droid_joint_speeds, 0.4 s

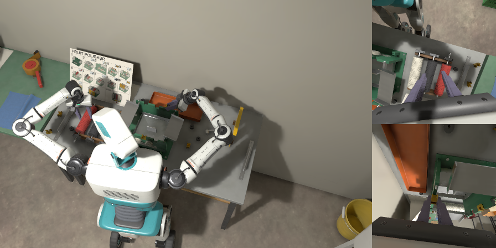R joints 107 41 -113 81 -39 54 120, 565 -103 155, 10 66 -74, -99 15 0, 18. L joints 135 67 -115 111 -69 100 -123, 385 336 215, 0 0 -100, -26 97 0, 50. Torso joints 352. Base. Camera -559 -346 1832, 52 6 -85, 15 -99 2

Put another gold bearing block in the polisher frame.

[-0.05, 0.00, -0.01, 0.00, -0.01, -0.04, -0.03, 1.00, 0.00, 0.00, 0.00, 0.00, 0.00, 0.00, 0.00, 0.61, 0.000, 0.000, 0.000, 0.000]
